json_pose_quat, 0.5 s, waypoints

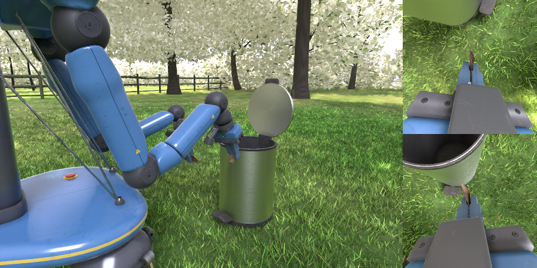R 571 -198 343, 46 5 -89, 28 -96 9, 6. L 567 78 258, 25 -11 -96, -96 -10 -24, 6. Camera -70 -820 610, 60 77 -21, 79 -62 0
{"right": {"position": [0.571, -0.198, 0.343], "rotation": [0.012, 0.960, 0.147, 0.239], "gripper": 0.006}, "left": {"position": [0.567, 0.078, 0.258], "rotation": [0.047, -0.729, 0.670, -0.132], "gripper": 0.006}}

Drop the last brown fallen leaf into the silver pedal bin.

{"right": {"position": [0.624, -0.169, 0.407], "rotation": [0.010, 0.957, 0.150, 0.247], "gripper": 0.007}, "left": {"position": [0.588, 0.057, 0.326], "rotation": [0.058, -0.726, 0.667, -0.160], "gripper": 0.007}}
